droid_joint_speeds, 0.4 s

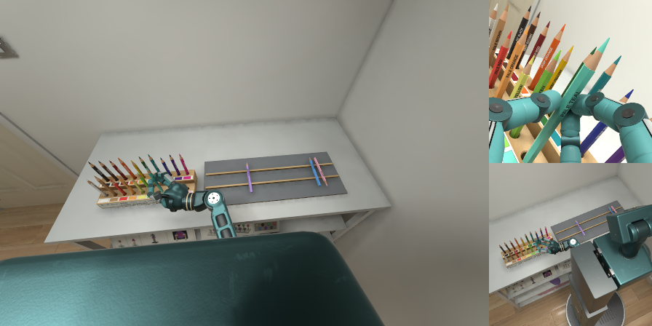R joints -108 15 84 87 -69 9, -252 475 147, -72 69 0, 69 72 0, 8, tips 0 -19 152, 8 4 152, -8 4 152. Torso joints 569. Base. Head 85 52. Camera 36 75 717, 5 61 -79, 100 -9 0

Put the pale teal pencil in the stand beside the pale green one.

[-0.04, 0.07, -0.10, 0.00, 0.04, -0.03, 1.00, 0.000, 0.000, 0.000, 0.000, 0.000, 0.000, 0.000, 0.000, 0.000, 0.000, 0.000, 0.000, 0.000, 0.00, 0.00]
